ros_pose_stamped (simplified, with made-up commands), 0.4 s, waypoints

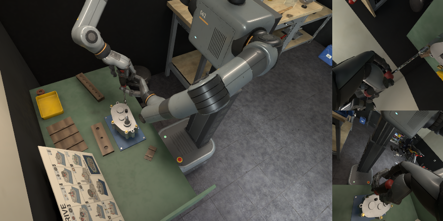R 473 -114 1155, 0 0 -100, -85 53 0, 48, tips 17 15 124, 26 79 125, 6 79 124, -13 40 67. L 470 -112 1086, 75 -66 -4, 66 75 5, 18, tips 17 -27 123, 25 -62 125, 6 -61 124, -14 -64 121. Base. Camera 682 495 1807, -36 -45 -82, -86 50 10
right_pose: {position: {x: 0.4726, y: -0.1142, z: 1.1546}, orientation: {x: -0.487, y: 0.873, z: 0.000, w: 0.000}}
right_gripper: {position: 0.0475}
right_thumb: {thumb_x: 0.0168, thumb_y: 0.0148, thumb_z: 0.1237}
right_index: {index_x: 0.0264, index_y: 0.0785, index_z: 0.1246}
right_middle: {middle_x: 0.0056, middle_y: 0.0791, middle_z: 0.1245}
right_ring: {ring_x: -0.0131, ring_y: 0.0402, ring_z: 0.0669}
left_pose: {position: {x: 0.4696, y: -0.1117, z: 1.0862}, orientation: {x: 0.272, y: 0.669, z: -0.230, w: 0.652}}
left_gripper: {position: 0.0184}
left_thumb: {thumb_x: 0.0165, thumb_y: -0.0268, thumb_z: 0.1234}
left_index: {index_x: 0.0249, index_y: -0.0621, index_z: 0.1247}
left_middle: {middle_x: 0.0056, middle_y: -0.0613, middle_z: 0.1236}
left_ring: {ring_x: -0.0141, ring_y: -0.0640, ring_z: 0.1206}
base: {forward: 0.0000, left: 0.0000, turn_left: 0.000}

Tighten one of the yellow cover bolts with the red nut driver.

right_pose: {position: {x: 0.4724, y: -0.1142, z: 1.1547}, orientation: {x: -0.487, y: 0.873, z: 0.000, w: 0.001}}
right_gripper: {position: 0.0374}
right_thumb: {thumb_x: 0.0168, thumb_y: 0.0198, thumb_z: 0.1237}
right_index: {index_x: 0.0264, index_y: 0.0735, index_z: 0.1246}
right_middle: {middle_x: 0.0056, middle_y: 0.0741, middle_z: 0.1245}
right_ring: {ring_x: -0.0131, ring_y: 0.0402, ring_z: 0.0675}
left_pose: {position: {x: 0.4698, y: -0.1116, z: 1.0861}, orientation: {x: 0.273, y: 0.669, z: -0.230, w: 0.652}}
left_gripper: {position: 0.0034}
left_thumb: {thumb_x: 0.0202, thumb_y: -0.0632, thumb_z: 0.1083}
left_index: {index_x: 0.0229, index_y: -0.0403, index_z: 0.1156}
left_middle: {middle_x: 0.0056, middle_y: -0.0483, middle_z: 0.1174}
left_ring: {ring_x: -0.0142, ring_y: -0.0607, ring_z: 0.1195}
